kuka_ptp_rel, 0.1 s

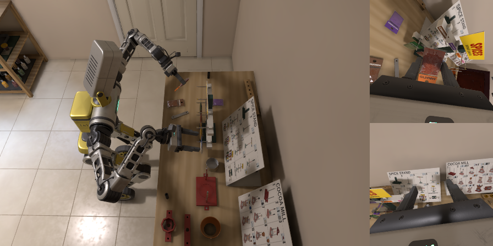R joints 119 68 -81 113 65 -70 -138, 524 -300 423, 93 0 -36, 5 -99 11, 72. L joints 114 69 -92 126 87 -53 -96, 463 165 282, 64 -47 -60, 8 -74 67, 49. Torso joints 281. Base. Camera 509 -838 1402, -3 54 -84, 100 0 -4

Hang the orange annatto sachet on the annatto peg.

L: PTP_REL {A1 -0.24, A2 -1.45, A3 0.03, A4 0.60, A5 -3.60, A6 -0.07, A7 7.36}
L: GRIP(47.8)
